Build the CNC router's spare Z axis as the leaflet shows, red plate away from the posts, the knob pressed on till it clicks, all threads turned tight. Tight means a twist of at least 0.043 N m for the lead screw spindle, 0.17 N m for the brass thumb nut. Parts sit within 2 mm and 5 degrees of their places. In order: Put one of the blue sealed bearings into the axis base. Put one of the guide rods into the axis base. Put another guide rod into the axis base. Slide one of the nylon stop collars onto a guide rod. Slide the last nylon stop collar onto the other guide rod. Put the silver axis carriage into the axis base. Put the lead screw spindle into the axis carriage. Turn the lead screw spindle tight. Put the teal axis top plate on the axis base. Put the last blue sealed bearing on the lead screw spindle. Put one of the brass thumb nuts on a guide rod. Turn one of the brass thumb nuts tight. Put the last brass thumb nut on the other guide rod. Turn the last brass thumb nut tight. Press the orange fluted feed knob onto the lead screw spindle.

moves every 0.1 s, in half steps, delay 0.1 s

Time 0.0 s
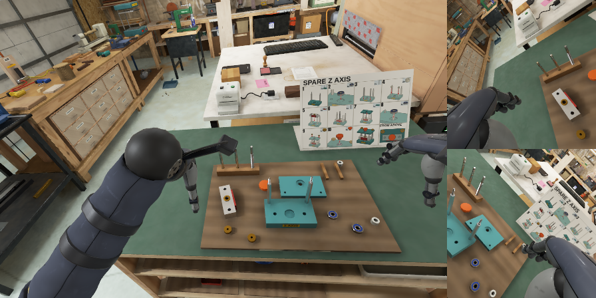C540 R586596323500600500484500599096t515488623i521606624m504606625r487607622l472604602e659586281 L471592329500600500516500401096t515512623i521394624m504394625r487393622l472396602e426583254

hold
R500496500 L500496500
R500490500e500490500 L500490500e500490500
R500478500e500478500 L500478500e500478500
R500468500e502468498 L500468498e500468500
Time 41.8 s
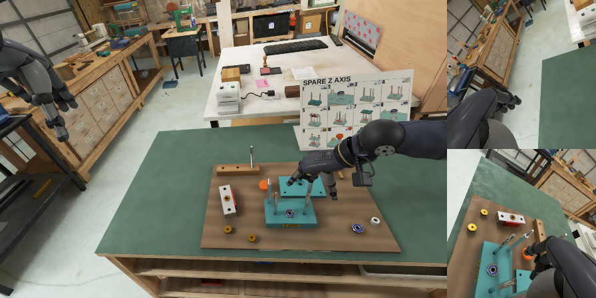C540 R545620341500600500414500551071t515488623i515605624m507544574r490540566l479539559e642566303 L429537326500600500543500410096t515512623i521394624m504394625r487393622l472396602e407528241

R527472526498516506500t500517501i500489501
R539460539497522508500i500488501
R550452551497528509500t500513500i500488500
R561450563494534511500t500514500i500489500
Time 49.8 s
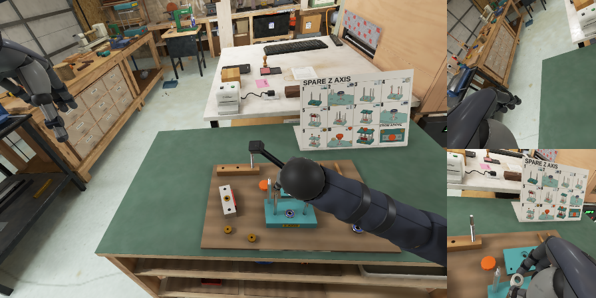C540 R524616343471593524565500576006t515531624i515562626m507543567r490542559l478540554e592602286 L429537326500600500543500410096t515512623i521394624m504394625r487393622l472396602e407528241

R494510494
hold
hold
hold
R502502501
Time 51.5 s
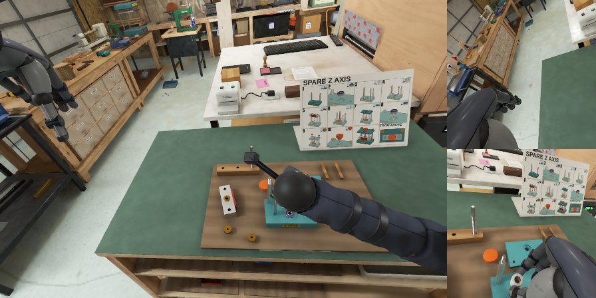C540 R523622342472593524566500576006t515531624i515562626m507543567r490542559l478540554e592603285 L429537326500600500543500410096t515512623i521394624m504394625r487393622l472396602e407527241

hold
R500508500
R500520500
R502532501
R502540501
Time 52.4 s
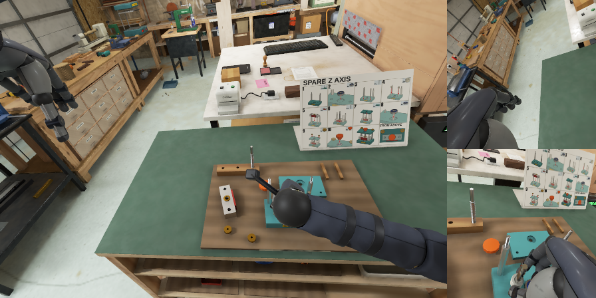C540 R523637342472593524566500576006t515531624i515562626m507543567r490542559l478540554e594604280 L429537326500600500543500410096t515512623i521394624m504394625r487393622l472396602e407527241

R500548500e506502494
R501538498
R500524500
R500514500
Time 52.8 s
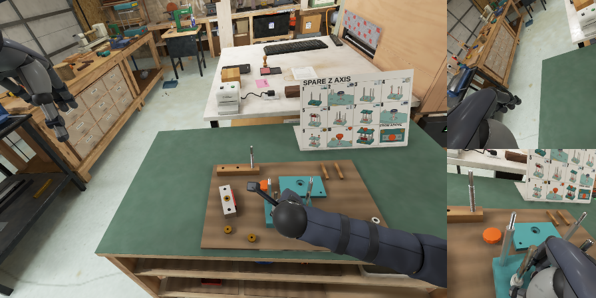C540 R523646342472593524566500575006t515531624i515562626m507543567r490542559l478540554e594604279 L429537326500600500543500410096t515512623i521394624m504394625r487393622l472396602e407528241

R500506500
hold
hold
hold
R500498500t500502499i500498499
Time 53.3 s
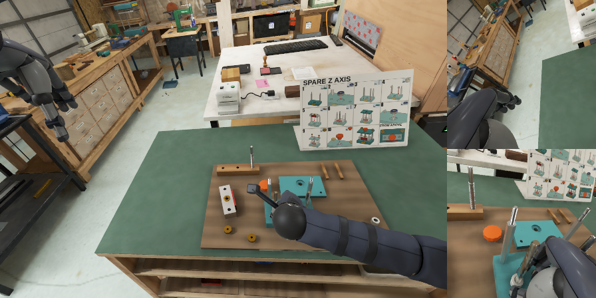C540 R523647342472593524566500576007t515531624i515562626m507543567r490542559l478540554e594604279 L429537326500600500543500410096t515512623i521394624m504394625r487393622l472396602e407528241

Rt499500500i500499500
R500498500t500498500i500501500
Rt500497500i500503500
Rt501496500i500504500
Rt500494500i499507500m500500502r500499502l500500501
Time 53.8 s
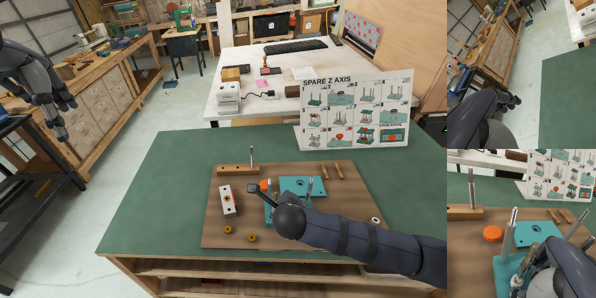C540 R523646342472593524566500576011t515528624i515565626m507544567r490542559l478540554e594604279 L429537326500600500543500410096t515512623i521394624m504394625r487393622l472396602e407528241

Ri500505500m500499503r500498503l501499503
Rm500500505r500498503l501499504
Rm499500505r500499503l501499504
R500496500t500497500i500503500m499500502l500500502
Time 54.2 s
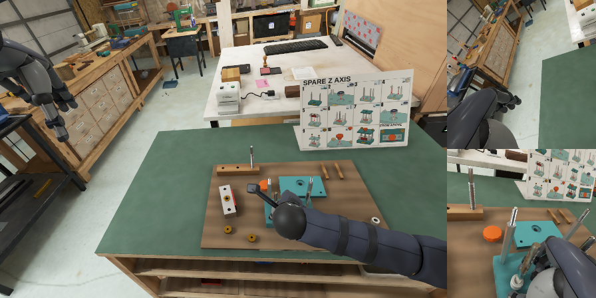C540 R523646342472593524566500576018t515524624i515570626m507543572r490540563l479539558e594604279 L429537326500600500543500410096t515512623i521394624m504394625r487393622l472396602e407528241

R500478500t500492500i500508500m500501502r500500502l500500502
R500456500t500492500r500500502l500500501
R500434500
R503416499e500496519
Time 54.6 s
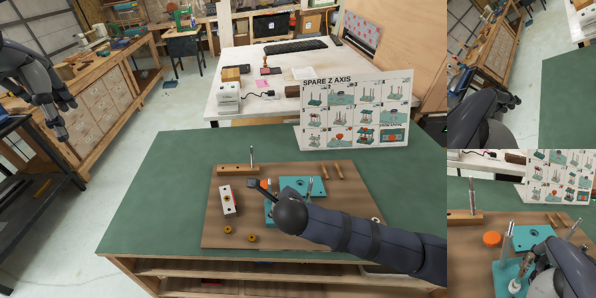C540 R523638342472593524566500575030t515516624i515578626m507544574r490540566l479539560e594604280 L429537326500600500543500410096t515512623i521394624m504394625r487393622l472396602e407528241

R509404499500502500500e499494523
R524406498500506500500e500494519
R558430492500514500500e522496503
R590460484500522500500e541504472
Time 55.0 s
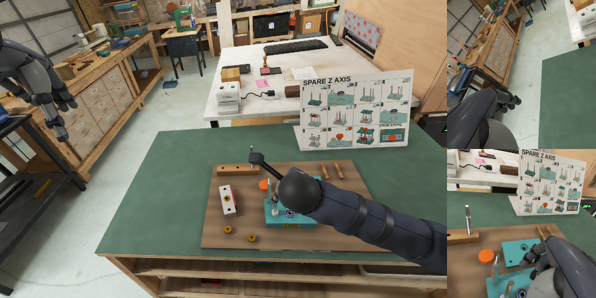C540 R529619342473593526569500572031t515515624i515578626m507544574r490540566l479539560e595603283 L429537327500600500543500410096t515512623i521394624m504394625r487393622l472396602e407528241

R607480484500526500500e538512433
R610488483500526500500e525514409
R610492481501526498500e516512400
R612500481501528498500e520504410
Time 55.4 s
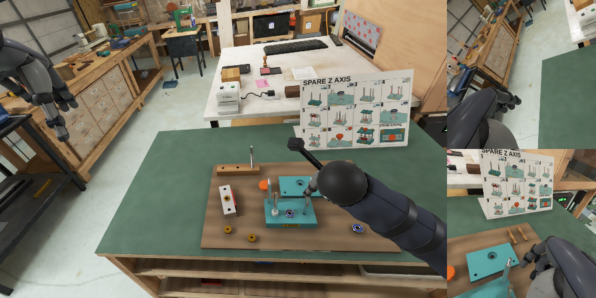C540 R553615338478593530581501558031t515515624i515578626m507544574r490540566l479539560e602605266 L430537326500600500543500410096t515512623i521394624m504394625r487393622l472396602e407528241

R609514485501528498500e533496423
R606528486501528498500e535490429
R600546486501530498500e534486433
R592564485500530500500e531484441
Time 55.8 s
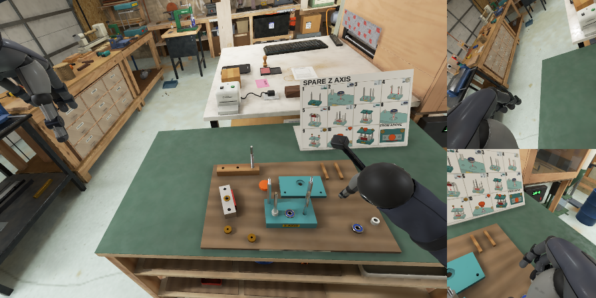C540 R576621335485593534592501540031t515515624i515578626m507544574r490540566l479539560e609604251 L429537327500600500543500410096t515512623i521394624m504394625r487393622l472396602e407528241

R581576486500528500500e526484448
R570580488501526498500e516486459
R558574490501522498500
R545562492501518498500
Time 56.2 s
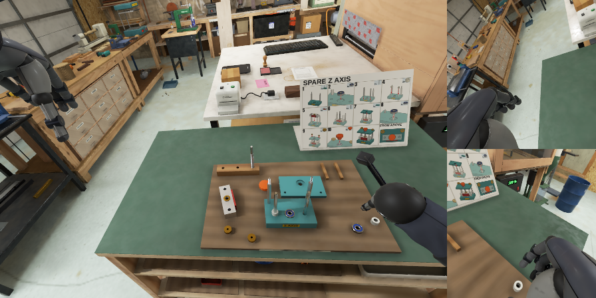C540 R591637333492593537598500522031t515515624i515578626m507544574r490540566l479539560e613601241 L429537326500600500543500410096t515512623i521394624m504394625r487393622l472396602e407527241

R527548495500512500500
R513534498
R504518499
R501506498
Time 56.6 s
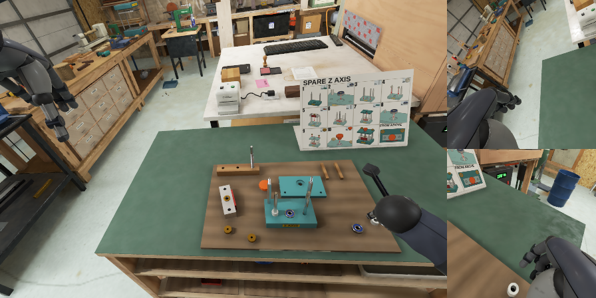C540 R595645332493593537599500517031t515515624i515578626m507544574r490540566l479539560e613600239 L429537326500600500543500410096t515512623i521394624m504394625r487393622l472396602e407528241

hold
hold
R499514502t500506500i500496500
R499530502499498497500t500507500i500495500e502502507
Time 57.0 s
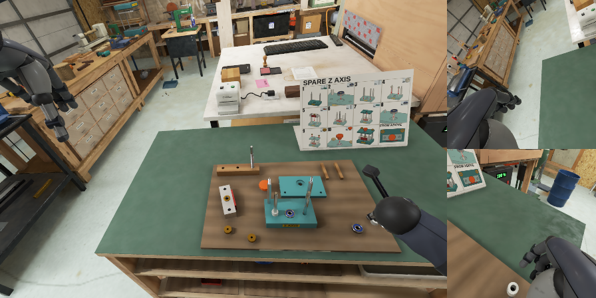C540 R595646332494593537599500517029t515516624i515578626m507544574r490540566l479539560e612600239 L429537326500600500543500410096t515512623i521394624m504394625r487393622l472396602e407528241

R499534502i500495500e504502508
R499530502500500500500t500505500i500495500e511498510
R500524500t500504500i500494500e509498510
R501518498t500504500i500494500
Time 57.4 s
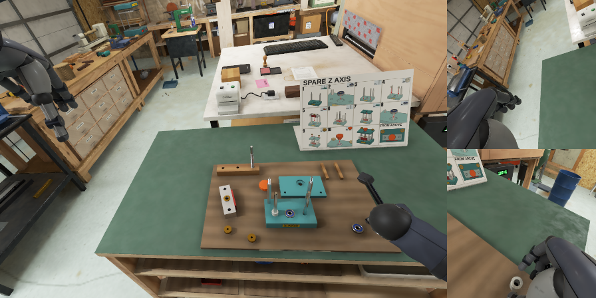C540 R595653332494593537599500517018t515524624i515571626m507544574r490540566l479539560e614600241 L429537327500600500543500410096t515512623i521394624m504394625r487393622l472396602e407527241

R500510500t500504500i500494500
Rt500504500i500494500
Rt500505500i500494500
Rt500505500i500494500
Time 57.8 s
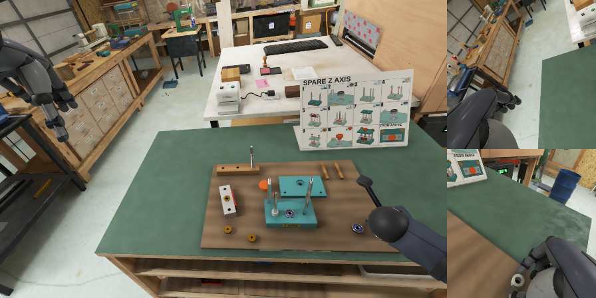C540 R595654332494593537599500517010t515528625i515563626m507544574r490540566l479539560e614600241 L429537326500600500543500410096t515512623i521394624m504394625r487393622l472396602e407528241

Rt500505500i501494500
Rt500502499i500497499
Rt500506498i501493498m500500499r500501499l500500499
Rt501509497i501491497m500500497r500500497l501500497
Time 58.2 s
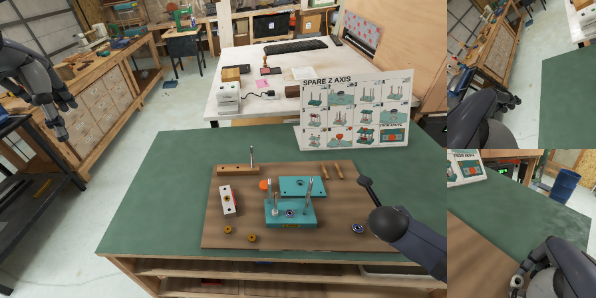C540 R595654332494593537599500517008t515530624i515561626m507544574r490540566l479539559e614600241 L429537326500600500543500410096t515512623i521394624m504394625r487393622l472396602e407528241

hold
Rt501510498i502491497m500500497r500500497
R500498500t501509498m500500497r500500497l501500497
R498486499m500500497
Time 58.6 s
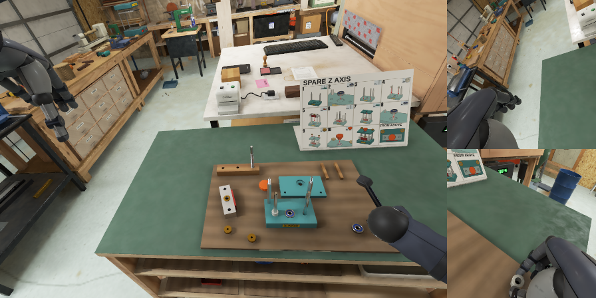C540 R595654332494593537599500517007t515530624i516560626m507544570r490540562l479539556e614600241 L429537326500600500543500410096t515512623i521394624m504394625r487393622l472396602e407528241

R496474501500498500500i501491497m500500497r500500497
R489458501500494500500m500500497r500501497l500500498
R482442502500490500500e513496506
R473426505500484500500m500500497r500501498l500501498e516498514
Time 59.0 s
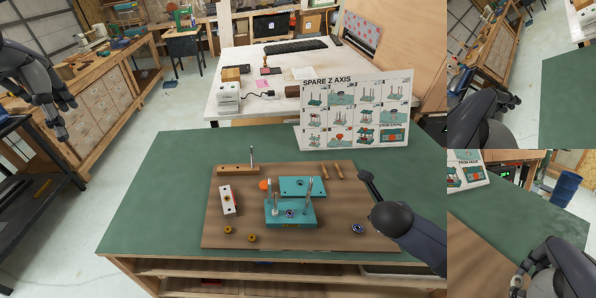C540 R593645333492593536598500521007t515530624i516560625m507544567r490540558l479539553e615600241 L429537326500600500543500410096t515512623i521394624m504394625r487393622l472396602e407528241

R465414509500480500500e512500521
R459408509500478500500m500500497r500501498l500501499e505504527
R455406508500478500500e498506537
R444414510500478500500e488512549
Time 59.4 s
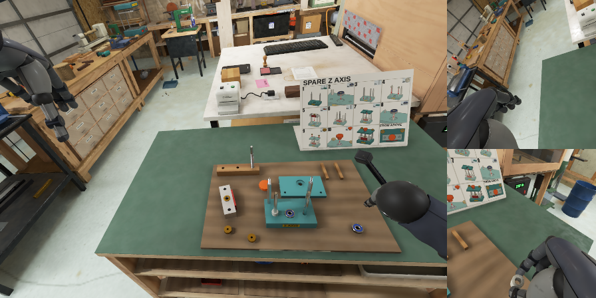C540 R584626334487593535593500536007t515530624i516560625m507544563r490541557l479540552e616601247 L430537326500600500543500410096t515512623i521394624m504394625r487393622l472396602e407528241

R432428513498476499500m500501499r499501499l500501499e469516553
R416454516498476499500e436524537
R403480517500476500500e429522535
R399494518500478500500e448514546
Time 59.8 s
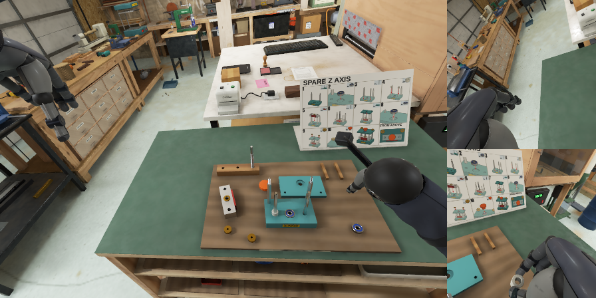C540 R566615337481593531585500552007t515530624i516560625m507545562r490542556l478541551e605605257 L430537326500600500543500410096t515512623i521394624m504394625r487393622l472396602e407528241

R406498516500480500500e457508546
R421502513499484502500e459506534
R439504511499486502500
R459508507502490501500
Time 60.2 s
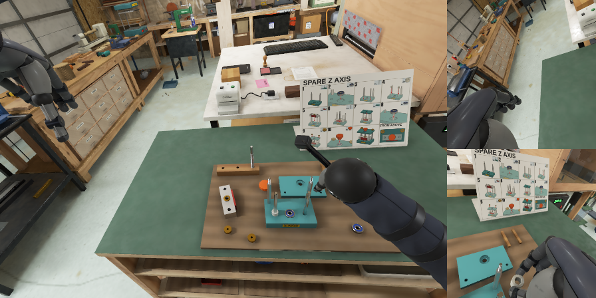C540 R549615340478593528578500562007t515530624i516560625m507545562r490542556l478541551e596606265 L429537327500600500543500410096t515512623i521394624m504394625r487393622l472396602e407528241

R476512502
hold
R498504499
hold
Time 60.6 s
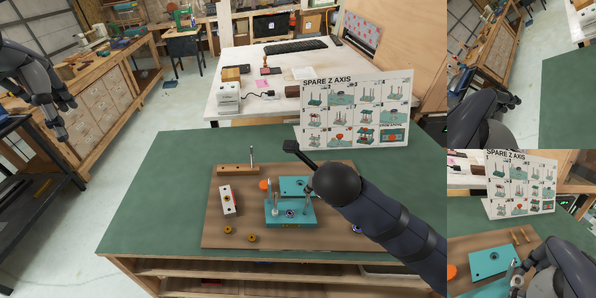C540 R545617341477593529577499564007t515530624i516560625m507545562r490542556l478541551e595607265 L429537326500600500543500410096t515512623i521394624m504394625r487393622l472396602e407528241

hold
hold
R500502500499500502500
R503508499
R503510499
